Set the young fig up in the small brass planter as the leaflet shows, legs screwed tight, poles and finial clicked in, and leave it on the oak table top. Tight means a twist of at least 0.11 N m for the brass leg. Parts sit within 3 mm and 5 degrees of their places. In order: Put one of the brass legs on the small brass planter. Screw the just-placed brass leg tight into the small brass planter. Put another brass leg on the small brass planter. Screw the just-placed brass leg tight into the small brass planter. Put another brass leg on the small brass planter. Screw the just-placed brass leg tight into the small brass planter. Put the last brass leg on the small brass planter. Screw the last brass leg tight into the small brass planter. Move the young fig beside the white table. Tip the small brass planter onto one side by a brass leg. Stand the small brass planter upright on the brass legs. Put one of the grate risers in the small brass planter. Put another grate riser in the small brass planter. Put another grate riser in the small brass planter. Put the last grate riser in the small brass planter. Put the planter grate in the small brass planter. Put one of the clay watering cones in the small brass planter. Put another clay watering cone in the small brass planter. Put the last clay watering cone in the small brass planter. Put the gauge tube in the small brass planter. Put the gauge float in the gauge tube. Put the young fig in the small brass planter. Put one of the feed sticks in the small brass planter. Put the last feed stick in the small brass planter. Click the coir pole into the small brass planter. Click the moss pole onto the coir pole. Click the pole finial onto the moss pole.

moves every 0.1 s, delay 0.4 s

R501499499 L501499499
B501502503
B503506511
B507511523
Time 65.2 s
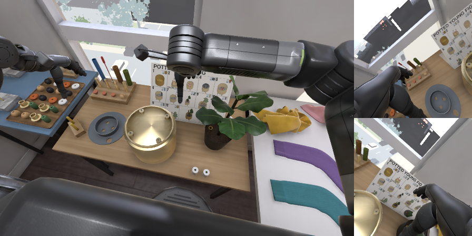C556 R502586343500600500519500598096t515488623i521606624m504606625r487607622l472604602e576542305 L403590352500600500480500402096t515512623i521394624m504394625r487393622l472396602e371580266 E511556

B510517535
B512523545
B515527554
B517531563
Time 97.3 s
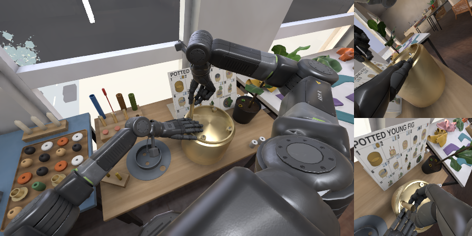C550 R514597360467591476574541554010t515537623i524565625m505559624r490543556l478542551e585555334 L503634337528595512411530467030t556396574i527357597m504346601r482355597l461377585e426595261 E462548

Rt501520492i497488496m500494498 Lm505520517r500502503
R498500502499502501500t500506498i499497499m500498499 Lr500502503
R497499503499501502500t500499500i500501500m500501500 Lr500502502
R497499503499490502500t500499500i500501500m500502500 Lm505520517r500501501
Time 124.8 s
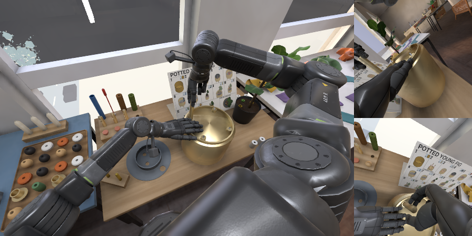C550 R513598360500591458499542591022t515528624i524565625m506567626r490540566l479539559e588555332 L503635337528595512410530467030t556396574i527356596m504347601r483355597l460377585e426595261 E462548

Rt500504500
Rt500504500 Lt492497500m502521518
Rt500503499i499496499m500497499
Rt501513495i498491497m500492497r500501498l500501499 Lt491497500
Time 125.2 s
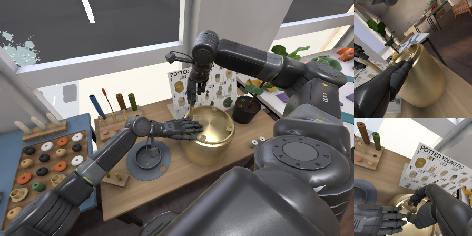C550 R513598360501591458496542591017t515533624i524563626m506568626r490540566l479539559e588555331 L503635337528595512410530467030t556396574i527356597m504347602r482355597l460377585e426595261 E462548

Rt503523490i498486495m499487495r500500497l501500497 Lt492498500
Rt503527488i498485495m499484494r500500497l501500497
Rt502520492i498489497m499487496r500500497l501500497 Lr500501501
Rt503523490i498490497m500486495r500500497
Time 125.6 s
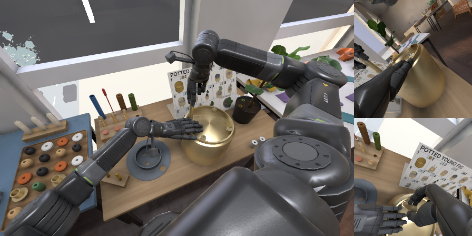C550 R514598360501591458496542591015t515535624i524563626m506568625r490540566l479539559e588555331 L503635337528595512411530467029t556396574i527357597m504347602r482355597l460377585e426595261 E462548

Rt504527488i498489496m500484494r500500497l500500498 Lt491497500
R500499500499503499500t504530486i497487495m500483493r500500497l500500498 Lt490497500m503520518r501500500
R500499500499509499500t503524489i498490496m500486494l500500498
R501499500499515500500r500501497l500501498 Lt491497500
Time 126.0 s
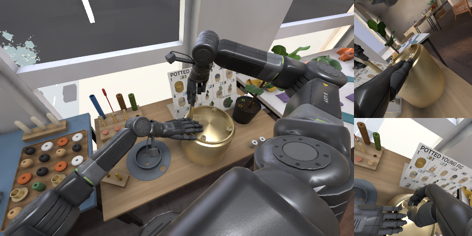C550 R513598360501591458496542591012t515536624i524560625m506567625r490540562l479539555e588555331 L503634337528595512410530467030t556396574i527357597m504347602r482355598l460377585e426595261 E462548

R501499500499517500500t504527487i498489495m499484493 Lt490497501
R501499500499517500500t505529485i497488495m499482492l500501499
R501499500499517500500r499501499l500501499 Lr500501501
R502499500499517500500t507529486 Lt491497500
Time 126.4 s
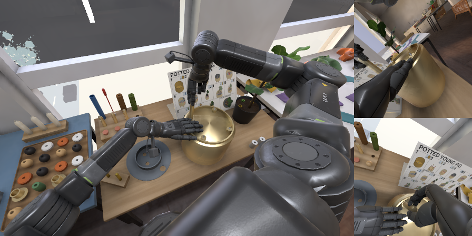C550 R513598360499591458502542591012t515537624i524560625m506568625r490540559l479539553e588555332 L503635337528595512410530467030t555396574i527356596m504346602r482355597l460377585e426595261 E462548

R502499499499518500500i498490496r500502499l500501499
R502499499498518500500 Li500502502m502521518
R502499499498517499500
R502499499498515499500t510529486m497480492 L498510499
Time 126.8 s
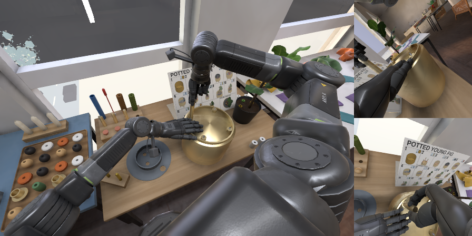C550 R513598360487591461525541588011t512537623i524558624m507568625r490541557l478541551e587555332 L503635337528595512411530467030t555396574i527356596m504346602r483355597l460377585e426595261 E462548

R502499499499511500500 Li500502503
R502499499498508500500
R500499499500500500500t512530486i498492497 Lt491498501r499501501
Li500502502m502521518
